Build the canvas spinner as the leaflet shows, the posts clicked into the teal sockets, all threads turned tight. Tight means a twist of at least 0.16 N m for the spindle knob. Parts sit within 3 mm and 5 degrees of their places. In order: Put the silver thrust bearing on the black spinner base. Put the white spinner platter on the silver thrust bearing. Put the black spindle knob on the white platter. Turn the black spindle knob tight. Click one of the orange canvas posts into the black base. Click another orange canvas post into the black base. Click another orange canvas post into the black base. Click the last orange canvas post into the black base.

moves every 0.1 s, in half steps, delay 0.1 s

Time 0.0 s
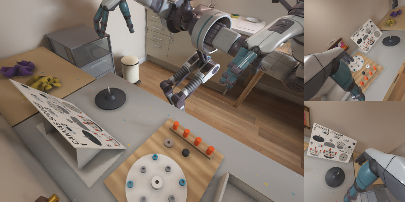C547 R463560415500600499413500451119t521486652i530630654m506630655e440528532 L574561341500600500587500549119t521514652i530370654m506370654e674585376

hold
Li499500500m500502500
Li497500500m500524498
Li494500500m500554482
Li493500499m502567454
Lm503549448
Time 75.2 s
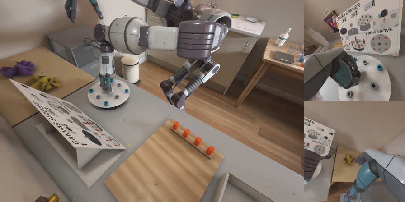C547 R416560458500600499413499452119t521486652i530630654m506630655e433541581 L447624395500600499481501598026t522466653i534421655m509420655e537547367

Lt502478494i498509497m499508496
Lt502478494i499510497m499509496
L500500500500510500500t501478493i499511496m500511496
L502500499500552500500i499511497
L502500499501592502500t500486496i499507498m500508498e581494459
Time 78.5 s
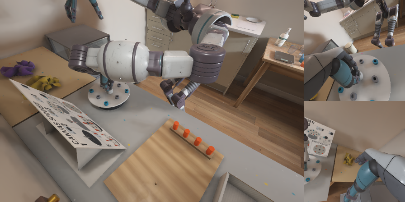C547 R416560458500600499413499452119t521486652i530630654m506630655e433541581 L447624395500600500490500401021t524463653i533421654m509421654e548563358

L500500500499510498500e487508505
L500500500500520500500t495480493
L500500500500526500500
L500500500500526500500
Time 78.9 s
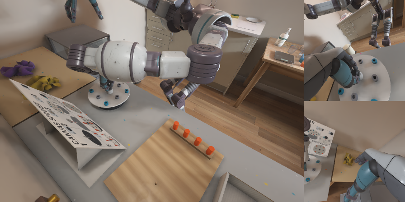C547 R416560458500600499413499452119t521486652i530630654m506630655e433541581 L447624395500600500479500402021t524463653i533421654m509421654e545564360

L500500500500520500500
hold
Lt493479493i499512497
hold
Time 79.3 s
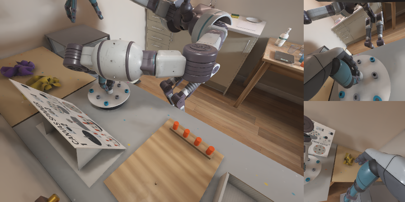C547 R416560458500600499413499452119t521486652i530630654m506630655e433541581 L447624395500600500471500404021t524463653i533421654m509422654e543564361

Lt494482494i499510497m500507497
Lt498493498i499504499m500503499
Lt501500500i499500500m500501500
Lt500501500i500499500m500499500
hold
Lt499500500i500499500m500499500
Lt499502500i500498500m500498500
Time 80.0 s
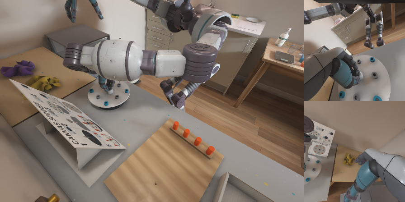C547 R416560458500600499413499452119t521486652i530630654m506630655e433541581 L447624395500600500471500404026t525465653i533419655m509419654e543564361

Lt499504500i499495500m500496500
Lt499505499m500495499
Lt499503500i500497500m500497500
L500500500500496500500t498501500
L500500500499466498500
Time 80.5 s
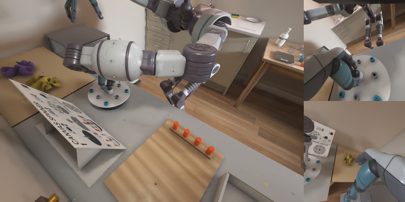C547 R416560458500600499413499452119t521486652i530630654m506630655e433541581 L447624395500600500471500404035t524470653i533415655m509415654e543564361

L500500500499428498500t498500500
L504498499500406500500
L506498498501400502500
L504498500501402504500e598482470
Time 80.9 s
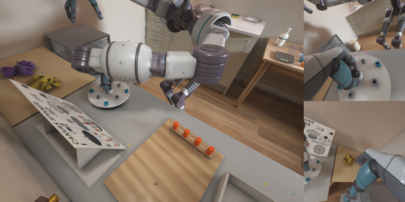C547 R416560458500600499413499452119t521486652i530630654m506630655e433541581 L447625395501600499522499402034t522470653i533415655m509415654e559561355

L501498502501406504500
L501498502501414504500
L501498502501424504500m500499500
L503498501501436502500t500499500i500503500m500501500
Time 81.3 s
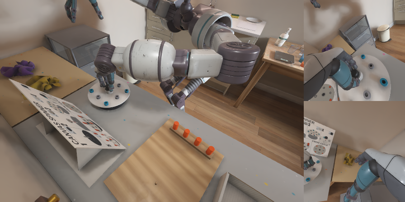C547 R416560458500600499413499452119t521486652i530630654m506630655e433541581 L447625395501600500576499436034t522470653i533415655m509415654e573553352

L503498501501462502500t500496500i500506500m500504500
hold
L500502500t500496500i500506499m500504500
Lt500497500i500501499m500504500
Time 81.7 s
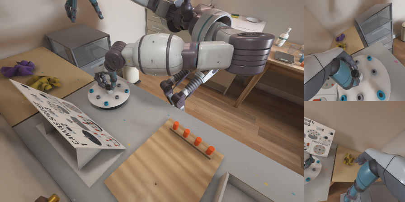C547 R416560458500600499413499452119t521486652i530630654m506630655e433541581 L447625395500600500589500455027t522466653i533419655m509418654e576549352

Lt499497500m500504500
Lt500496499i500504499m500501499
Lt501488497i499509498m500504498
L500500500500506500500t501486496i499510498m500506497
L500500500500528500500
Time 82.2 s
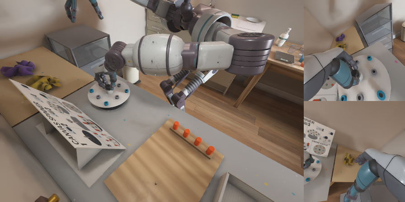C547 R416560458500600499413499452119t521486652i530630654m506630655e433541581 L447625395500600500589500454023t522464653i534420654m509420654e575550352

L499500498500550500500t501486496i499510498m500506498e477542496
L499498498500560500500t501485496m500507498
L500498500500560500500t499486496i498510497m500506498
L501498502500552500500t497484496i498512497m500506498
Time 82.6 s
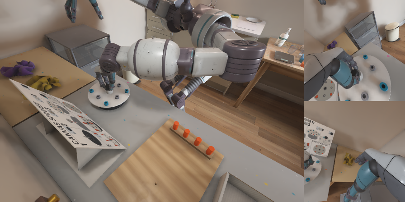C547 R416561457500600499413499452119t521486652i530630654m506630655e433541581 L447625394500600500568500427020t526462652i535420655m509423653e570558352

L501498504499542498500t495482494i497513496m500506497
L503498503499524498500t494480494i498514496
hold
Lt492481493m501504498
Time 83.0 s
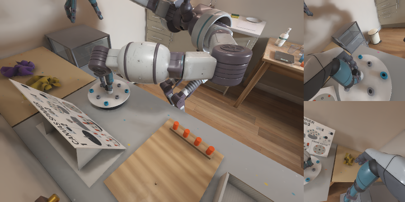C547 R416561457500600499413499452119t521486652i530630654m506630655e433541581 L446625394499600500549501413019t528462653i534420655m508424653e565560353

hold
Lt494487496i498510497m501503499
L504498505499496498500t498496499i499503499m500501499
L503498503499492498500t500501500i500499500m500499500
hold
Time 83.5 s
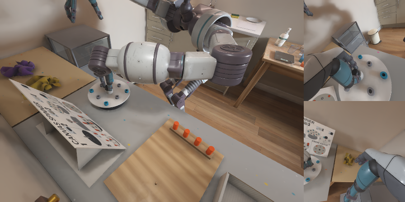C547 R416561457500600499413500452119t521486652i530630654m506630655e433541581 L446625394500600500552500415020t528463653i534420655m507424653e566559353

L503498503i500499500m500499500
Lt500501500m500499500
L503494503t500503500i500497500m500496500
L503478503t497508500i500493499m501491500
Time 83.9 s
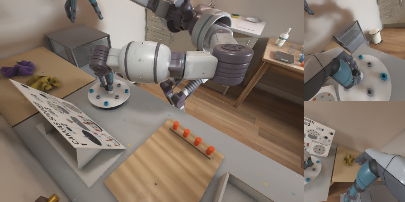C547 R416561458500600499413499452119t521486652i530630654m506630655e433541581 L447624395500600500553500415026t528465653i534418655m507421653e566559353

L506462498500498500500t496504500i500498499m502495500
L521450488500492500500i500498500m501495501
L544452475500484500500t497500500m501499501
L570470459500478500500t497500500i499500500e594496482
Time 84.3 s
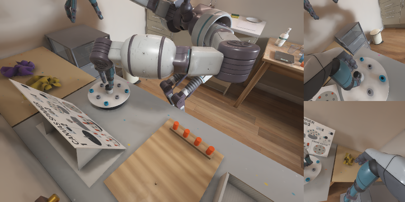C547 R416561458500600499413500452119t521486652i530630654m506630655e433541581 L451615393500600500557500418035t524470653i534414655m509414654e573555352

L589488448500472500500e613508482
L596498443500470500500e625512486
L597500445500470500500e625516492
L598500447499470498500e625520499
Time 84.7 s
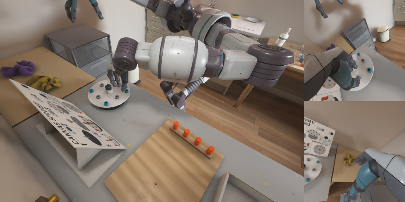C547 R416560457500600499413499452119t521486652i530630654m506630655e433541581 L471614381499600500573500432035t522470653i533414654m509414654e598557349

L596500448499470498500e619524505
L595498446502468499500e621534511
L597498445502470499500
L596498443500470500500
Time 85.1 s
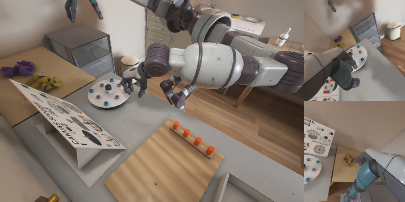C547 R416560458500600499413499452119t521486652i530630654m506630655e433541581 L491614370499600501587501450035t522470653i533414654m509414654e624564351

L597500445499470498500
L595500446499470498500
L596500448499470498500
L595500446499470498500
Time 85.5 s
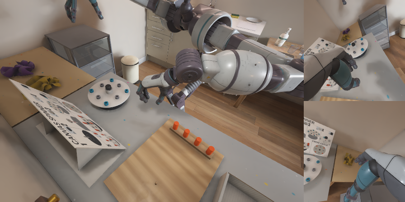C547 R416560458500600499413499452119t521486652i530630654m506630655e433541581 L511614359499600500596501470035t522470653i533414654m509415654e646575358

L597502445499470498500
L595506446499470498500e581550547
L588518450500472500500e571544548
L567542462499478498500
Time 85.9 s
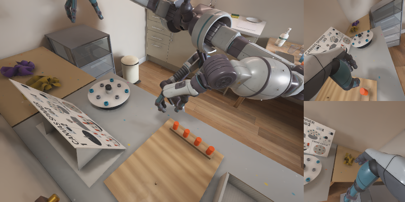C547 R416560458500600499413499452119t521486652i530630654m506630655e433541581 L531616348499600500600501492035t522470653i533414654m509415654e664586368

L542558476499486498500
L519556489
L507542495
L500520500500500500500
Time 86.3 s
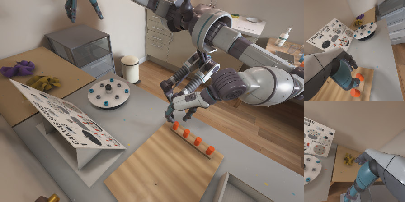C547 R416560458500600499413499452119t521486652i530630654m506630655e433541581 L537627345500600500600500498035t522470653i533414654m509415654e669590372

hold
L500500500
hold
L500504500
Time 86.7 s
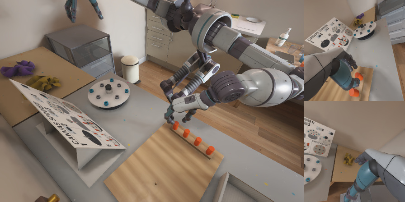C547 R416560458500600499413499452119t521486652i530630654m506630655e433541581 L537627345500600501600500498035t522470653i533414654m509415654e669590372

L500514500
L500524500
L499530498
L498532501t499499500i500501500m500501500
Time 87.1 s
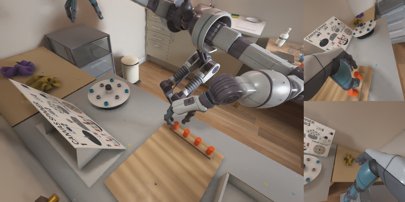C547 R416560458500600499413499452119t521486652i530630654m506630655e433541581 L537632345500600500600500498035t522470653i533414654m509415654e670590373

L500530500t499496500i500505500m500505500
L500522500t499492500i500508500m500508500
L500512500t500490500i500511500m500511500
Lt500490500i500510500m500510500
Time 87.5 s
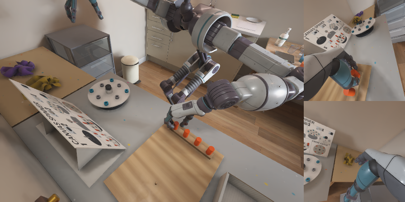C547 R416560458500600499413499452119t521486652i530630654m506630655e433541581 L537637345500600501600500498021t521463653i533422655m509422654e670591373

Lt500492500i500505500m500505500
Lt501493498i499504498m500503498
L500496500t503476491i498511495m499511494
L500478500t505462482i497519492m498518490e497492497
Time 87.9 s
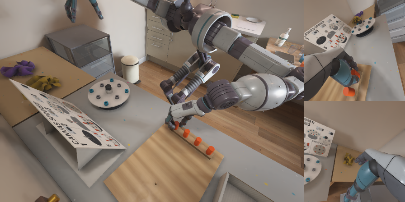C547 R416560458500600499413499452119t521486652i530630654m506630655e433541581 L537636345500600501600500498015t521460653i533425654m509425654e670591373

L498454501t505460481i497520492m498519490e499490496
L495428504t505460481i496523491m499521490
L487410505m500522490
L467406514
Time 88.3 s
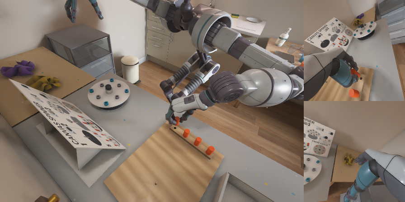C547 R416560458500600499413499452119t521486652i530630654m506630655e433541581 L536623345500600500600500498012t522457652i534425654m508425654e668589371

L443416523m499522489
L419440534
L405466542t505463483
L396486547
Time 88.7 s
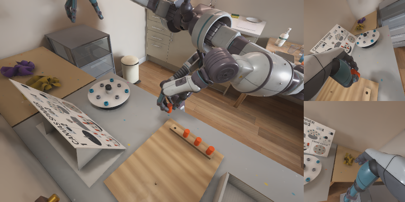C547 R416560458500600499413499452119t521486652i530630654m506630655e433541581 L520609352500600500600500498012t522457652i534425655m509425655e655580362

L393496546
L396502547t504464483i496522491m499521489
L395502545
L394502548t504465484e406454471
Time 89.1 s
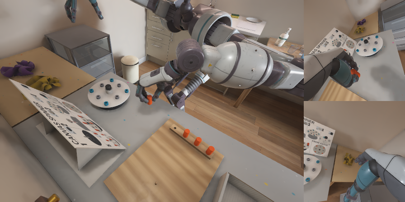C547 R416560458500600499413499452119t521486652i530630654m506630655e433541581 L498609361501600500600499498012t522458652i534425654m510425655e636568354

L394502548e399460475
L394502548e397460480
L393500546i496521492m497520490e393458486
L395502545e390464491
